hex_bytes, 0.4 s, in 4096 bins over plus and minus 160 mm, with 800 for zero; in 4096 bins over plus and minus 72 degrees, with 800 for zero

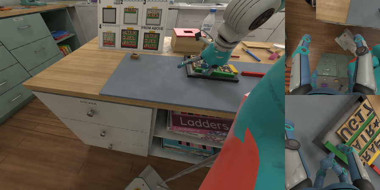R 247 232 367, 7 93 35, 98 0 -20, 68, tips 0 -98 105, 21 0 127, 0 -17 79, 0 0 118. L -322 -266 182, 0 100 0, 74 0 67, 126, tips 0 73 123, 73 0 123, 0 -73 123, -73 0 123. Base. Head -42 45. Camera 274, 0 71 71, 100 0 0

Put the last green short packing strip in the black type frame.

7EE829837800800800764800800800800800800800800800800800800800800800800800800000800800800800800800800800800800800800800800800800800
